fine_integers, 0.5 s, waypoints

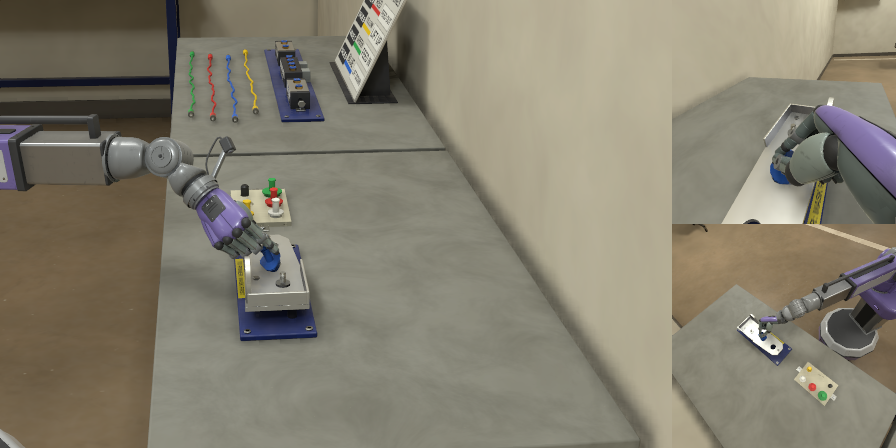R 850 18 74, 62 34 -71, 51 -86 3, 0, tips 18 47 121, 19 57 121, 7 33 71, -8 28 64, -17 31 56. Base. Camera 1394 -1436 797, -26 88 -40, 96 29 2
85015,1766,7384,-26547,-7434,-11033,0,1789,4734,12059,1885,5702,12147,654,3306,7053,-766,2834,6367,-1704,3129,5622,0,0,0

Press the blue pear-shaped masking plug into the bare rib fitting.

85011,1750,7626,-26543,-7416,-11026,0,1780,6472,11163,1969,3814,11389,683,3229,6973,-793,2844,6310,-1655,3139,5695,-1,1,0
